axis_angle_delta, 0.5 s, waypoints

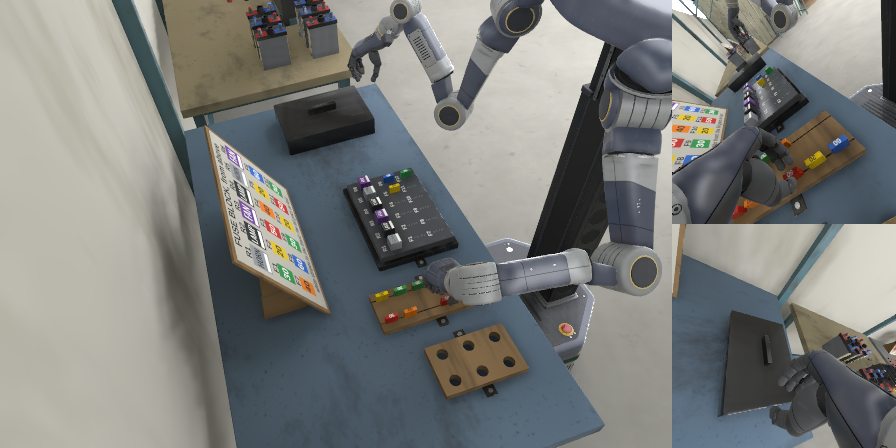R 383 -450 167, 0 1 -100, 83 -56 0, 30, tips 15 25 124, 21 69 125, 4 69 125, -12 70 122, -28 72 109. L 446 262 53, 0 -1 -100, 0 100 -1, 15, tips 15 -32 125, 24 -62 125, 6 -62 125, -10 -40 66, -22 -39 59. Base. Camera 785 795 993, -13 -65 -75, -95 29 -8

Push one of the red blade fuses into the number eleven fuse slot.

right position: 0.0 0.0 0.0; gripper: 3.0; thumb: 0.0 0.0 0.0; index: 0.0 0.0 0.0; middle: 0.0 0.0 0.0; ring: 0.0 0.0 0.0; little: 0.0 0.0 0.0
left position: 0.0 0.0 -1.5; rotation: 0.33 -0.94 -0.06 0.1; gripper: 0.0; thumb: 0.0 -0.4 -0.1; index: 0.0 0.7 0.0; middle: 0.0 0.4 -0.1; ring: 0.0 0.0 0.0; little: 0.0 0.0 0.0
